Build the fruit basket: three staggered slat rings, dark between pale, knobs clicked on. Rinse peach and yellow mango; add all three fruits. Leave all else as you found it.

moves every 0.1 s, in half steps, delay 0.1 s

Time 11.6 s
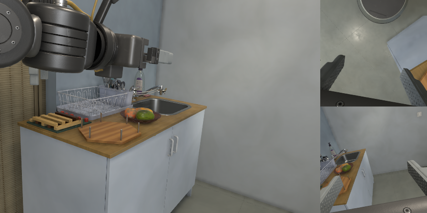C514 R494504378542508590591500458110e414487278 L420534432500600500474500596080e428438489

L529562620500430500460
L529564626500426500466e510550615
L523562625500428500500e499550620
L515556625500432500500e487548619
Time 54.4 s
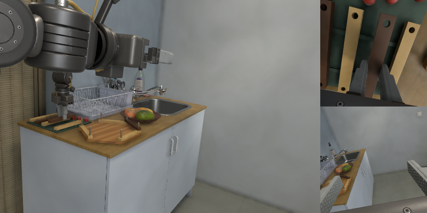C514 R494504379542509590591500458110e414488278 L384599564500600501589500453020e337494582

L536432504498502502500
L560450507
L588468511
L609484514
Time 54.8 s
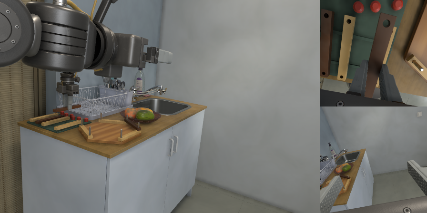C514 R494504379542509590591500458110e414488278 L392589565500600500588500453020e338493582

L621494515
L619502515e613500492
L596512509e593498489
L560522507
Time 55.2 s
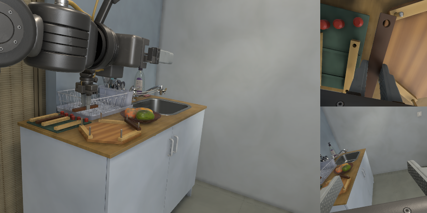C514 R494504379542509590591500458110e414487278 L417588568499600499588500453020e364493581

L524526503
L506522502
L500512500
L498506500
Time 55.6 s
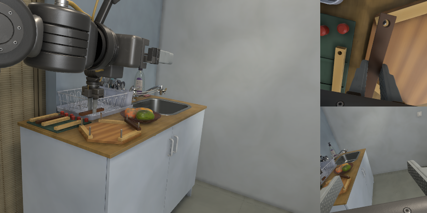C514 R494504379542509590591500458110e414487278 L420592569500600500588500453020e368495580

hold
hold
hold
L500502500
L500508500
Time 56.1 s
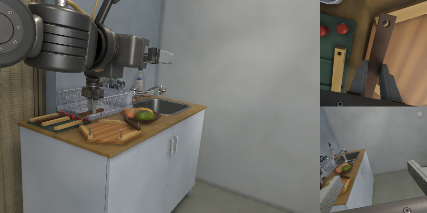C514 R494504379542509590591500458110e414487278 L420593569500600500588500453020e368495580

L500516500
L500524500
L500530500
L500534500
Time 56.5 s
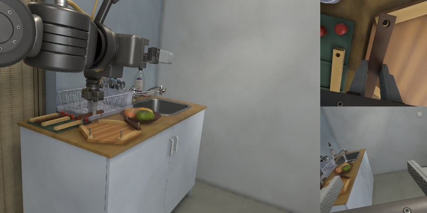C514 R494504379542509590591500458110e414487278 L420596569500600500588500453020e369497580

L500536500
L500534500
L500526500
L498516500
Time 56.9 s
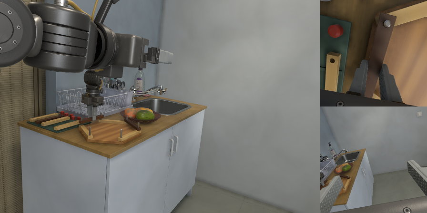C514 R494504379542509590591500458110e414487278 L420604569500600500588500453020e372499579

L500508500
hold
hold
hold
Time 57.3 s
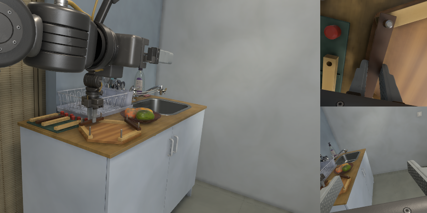C514 R494504379542509590591500458110e414487278 L420605569500600500588500453020e372500579

L498500500500500500516
hold
L500500500
hold
hold
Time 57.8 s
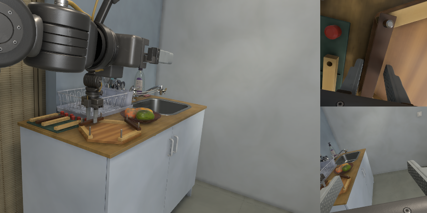C514 R494504379542509590591500458110e414487278 L420605569500600500588500453036e372500579

hold
L500498500
L500490500
L498476500
L496454500
L490436501
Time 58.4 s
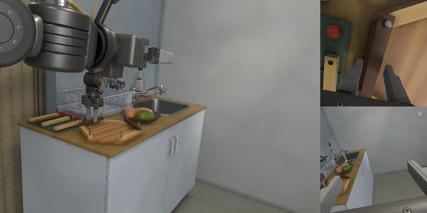C514 R494504379542509590591500458110e414487278 L420602569500600500588500453036e370498580

L470436502
L444450507
L411470511
L389486514
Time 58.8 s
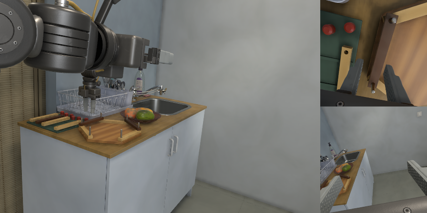C514 R494504378542509590591500458110e414487278 L414591569500600500588500453036e362495581

L373496515
L371500515
L371500513e373490483
Re500504498 L377502511e377494477
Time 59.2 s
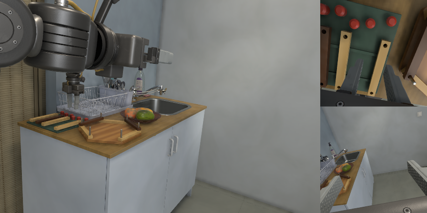C514 R494504379542509590591500458110e414487278 L388590573500600500588500453036e332491581

L389512512e395496472
L407524511e421492476
L431540508e453494485
Re502502500 L458546506e482502493
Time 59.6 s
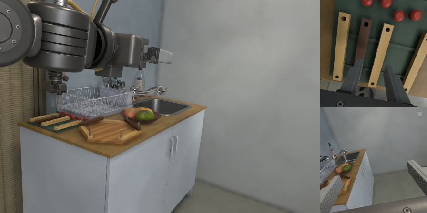C514 R494504378542509590591500458110e414488278 L369592574500600500588500453036e317491577

L480542503
L494532502
hold
L500504500
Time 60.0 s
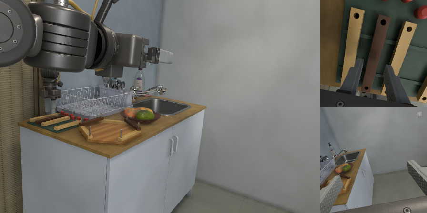C514 R494504379542509590591500458110e414488278 L363601575500600500588500453036e316491577

hold
hold
hold
hold
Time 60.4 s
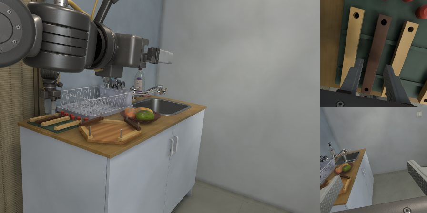C514 R494504379542509590591500458110e414488278 L363601575500600500588500453036e316491577

hold
L502500500
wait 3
L500508500
L500518500500502500500
L498530500
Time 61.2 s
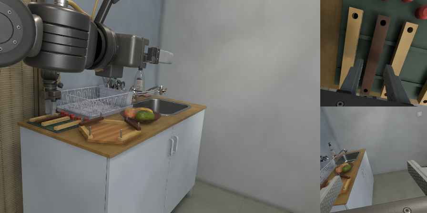C514 R494504379542509590591500458110e414488278 L363602575500600500588500452036e318492577

L500538500
L500536500
L500524500e526500507
L498512500e516496505
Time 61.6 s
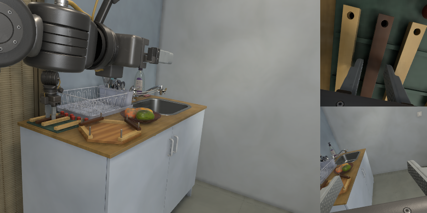C514 R494504379542509590591500458110e414488278 L363609575500600500588500452036e323492579

Re498492500
hold
hold
hold
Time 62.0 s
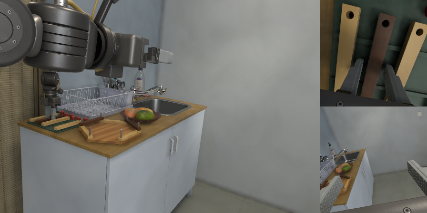C514 R494504379542509590591500458110e414487278 L363609575500600500588500452036e324492579

L500500500500500500464
hold
hold
hold
hold
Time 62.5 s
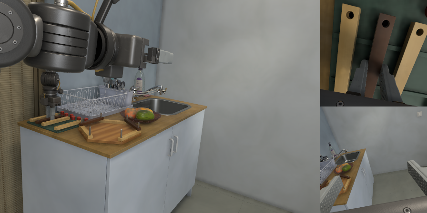C514 R494504379542509590591500458110e414487278 L363609575500600500588500452020e324492579

hold
L500492500
L500480500
L500458498
L500434498
L506420494500502500500
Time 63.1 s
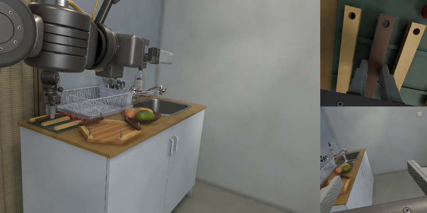C514 R494504379542509590591500458110e414487278 L363604575500600500588500452020e318490578

L519420489500508500500e472492490
L541436474500514502500
L566454460500522502500
L589474445498532502500
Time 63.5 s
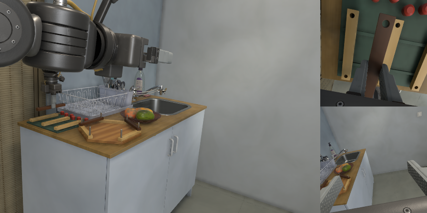C514 R494504378542508590591500458110e414487278 L367591573500600501586500448020e315489577

L608490436498538500500
L616498430500540500500
L620500427500542500500
L620498425500542500500
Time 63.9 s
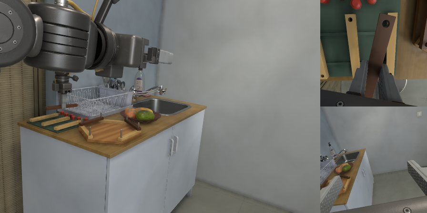C514 R494504379542509590591500458110e414487278 L389587560500600500568500427020e344493582

L620498425500542500500
L620498427500542500500e651516478
L618500426500542500500e646508468
L620500427500542498500e641502458
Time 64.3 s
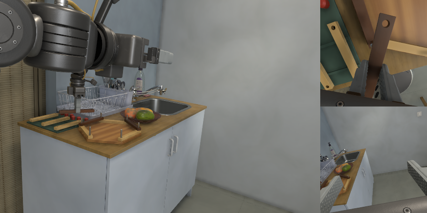C514 R494504379542509590591500458110e414487278 L413587545499600500544500410020e374496579

L618500426500542498500e639490446
L616500428500542500500
L614500430500540500500
L593508441500534500500
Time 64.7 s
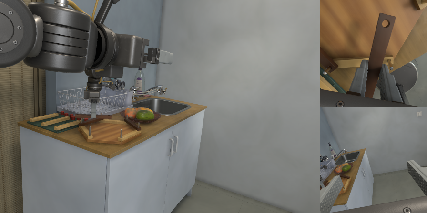C514 R494504379542509590591500458110e414487278 L437587531499600500516500401020e400495567

L562520461500522498500
L529526484500510498500
L508524496
L500516500
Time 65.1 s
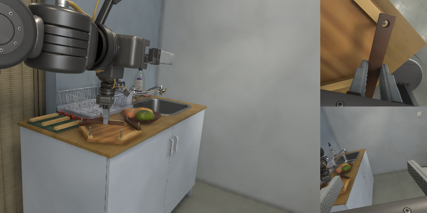C514 R494504378542509590591500458110e414487278 L448591524500600501503501400020e408498561

hold
hold
hold
hold
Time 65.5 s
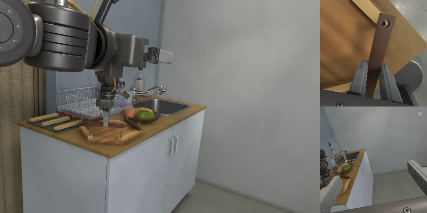C514 R494504379542509590591500458110e414487278 L448593524500600500503500400020e408498561

hold
hold
L498498502
hold
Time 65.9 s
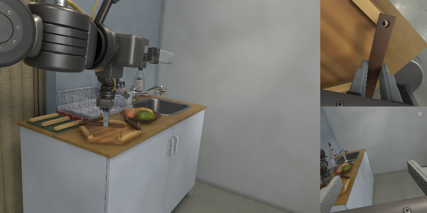C514 R494504379542509590591500458110e414487278 L448593524500600500503500400020e408498561

hold
L498500500
hold
hold
L500504500
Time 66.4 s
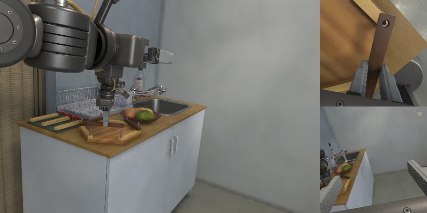C514 R494504379542509590591500458110e414487278 L448593524500600500503500400020e408498561

L500508500
L500516500500502500500
L500522500
L500530500
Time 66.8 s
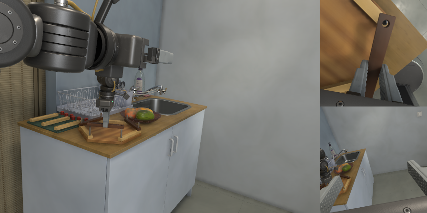C514 R494504379542509590591500458110e414487278 L448595524500600500502500400020e408500561

L500536500
L500538500
L500534500
L500526500
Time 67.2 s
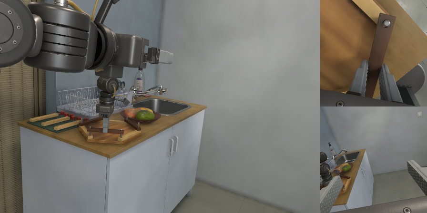C514 R494504379542509590591500458110e414487278 L448602524500600500502500400020e409504560

L500518500
hold
hold
hold
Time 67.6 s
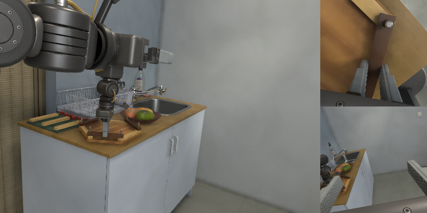C514 R494504379542509590591500458110e414487278 L448605524500600500502500400020e409506559

L500500500500500500516
hold
hold
hold
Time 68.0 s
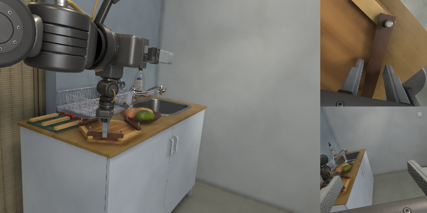C514 R494504379542509590591500458110e414487278 L448605524500600500502500400036e409506559

L500498500
L500488500
L498472500e498478506
L496448504500498500500e493464512
L488432507500494500500e485456519
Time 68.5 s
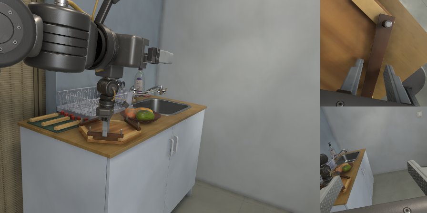C514 R494504379542509590591500458110e414487278 L448602524500600500502500400036e408502560

L465436522500482500500
L440452537500468500500
L415474557500452500500
L398490568498442502500
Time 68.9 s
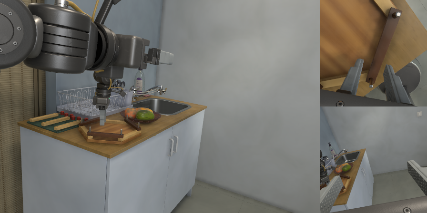C514 R494504378542509590591500458110e414487278 L440590529501600501518501402036e397496569

L384500576498436502500
L382500576500436500500
L382500576500436500500
L386500574500436500500
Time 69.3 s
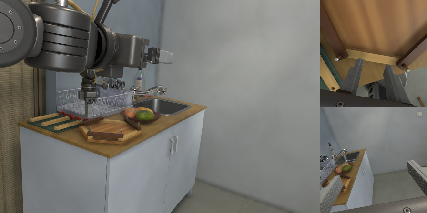C514 R494504379542509590591500458110e414487278 L420590542500600500553500415036e378496578

L394510568500442502500
L409522557500450502500
L436538542500464502500
L456548530500476500500
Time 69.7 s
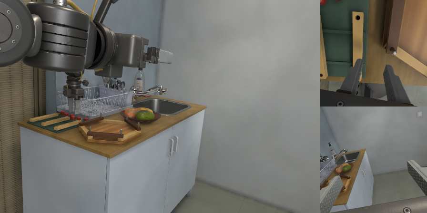C514 R494504379542508590591500458110e414487278 L399591555500600500582500442036e353495582

L479546515500488500500
L492534506
L498518500
hold
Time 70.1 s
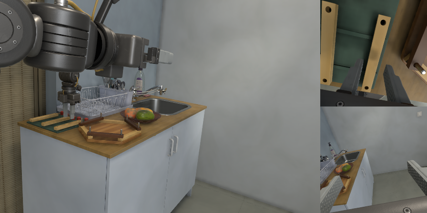C514 R494504379542509590591500458110e414487278 L393600559500600500588500452036e349496582

L500500500
hold
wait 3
L502500498
hold
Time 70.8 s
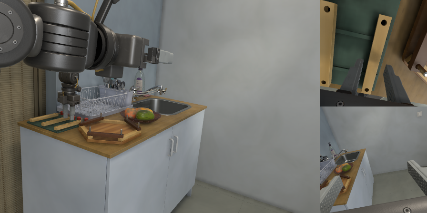C514 R494504379542509590591500458110e414487278 L393601559500600500588500452036e349496582

L502500498
hold
hold
hold
L500506500
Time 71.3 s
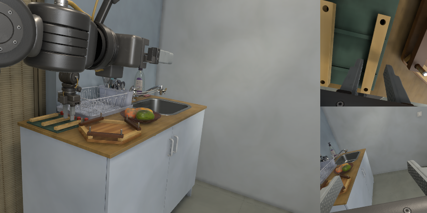C514 R494504379542509590591500458110e414487278 L394601559500600500588500452036e349496582

L500516500
L498530500
L498540500
L500536500e522506499
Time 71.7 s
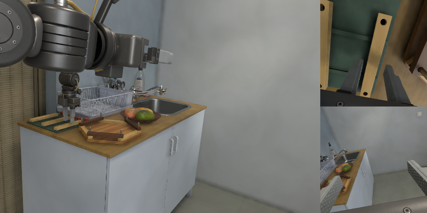C514 R494504379542509590591500458110e414487278 L393606559500600500588500452036e352498582

L500526500
hold
L498504500
hold
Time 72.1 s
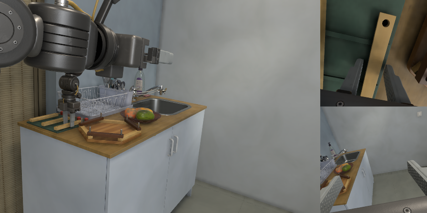C514 R494504379542509590591500458110e414487278 L393609559500600500588500452036e354498582

hold
hold
L500500500500500500464
hold
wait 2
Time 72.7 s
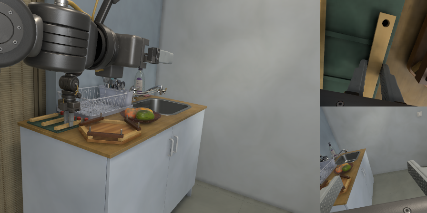C514 R494504379542509590591500458110e414487278 L393609559500600500588500452021e354498582

L500492500
L500480500
L500460500
L500436500
